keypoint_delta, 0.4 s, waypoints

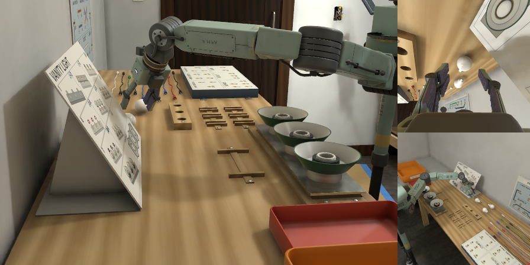R -169 314 1223, -38 82 43, -82 -8 -57, 64. Base. Camera 1253, 0 31 95, 100 -1 0

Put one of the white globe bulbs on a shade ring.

R454547543530519472522521484 B500500500
